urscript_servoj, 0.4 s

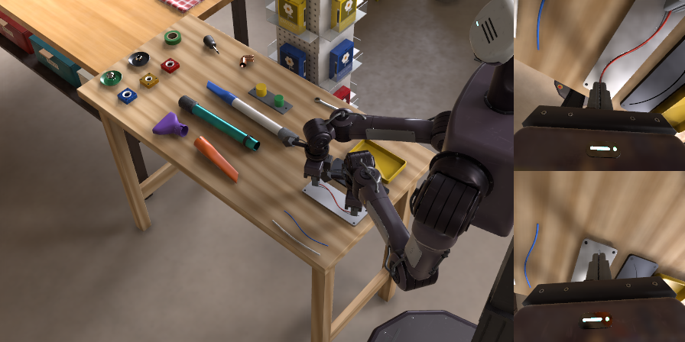R joints 18 0 -14 66 -32 -82 32, 514 -105 884, 0 0 -100, 23 -97 0, 1. L joints 5 -4 -44 80 -6 -86 66, 366 -61 883, 0 0 -100, 28 -96 0, 1. Torso joints 933. Base. Camera -67 1042 2487, 36 -53 -77, -86 -51 -5
servoj([0.3199, -0.0064, -0.2398, 1.1500, -0.5608, -1.4355, 0.5507]) # right
rq_move(253) # right
servoj([0.0849, -0.0632, -0.7634, 1.4001, -0.1120, -1.5003, 1.1596]) # left
rq_move(253) # left
set_torso([0.933])
set_base([0.000, 0.000, 0.0000])

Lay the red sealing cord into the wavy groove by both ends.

servoj([0.3304, 0.0054, -0.2619, 1.1172, -0.5533, -1.3988, 0.5388]) # right
rq_move(255) # right
servoj([0.0865, -0.0645, -0.7745, 1.3732, -0.0996, -1.4761, 1.1713]) # left
rq_move(255) # left
set_base([0.000, 0.000, 0.0002])
